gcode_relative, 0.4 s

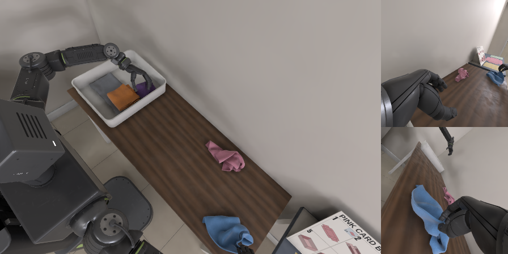R 353 -613 882, 35 15 -92, 47 83 31, 0, tips 12 34 104, 18 47 105, 3 47 105, -11 42 102, -24 44 92. L 507 203 1062, -35 -65 -67, -87 49 -3, 44, tips 13 -11 105, 18 -67 105, 4 -68 105, -11 -69 102, -23 -70 92. Base. Camera 188 -304 1828, 40 24 -89, 70 -70 13

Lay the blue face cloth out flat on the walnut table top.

T1 G91 G1 X11.4 Y16.8 Z41.4 A0.6 B0.5 C0.5 S0.0
T2 G91 G1 X1.4 Y0.6 Z-7.5 A-2.8 B1.7 C0.5 S44.3
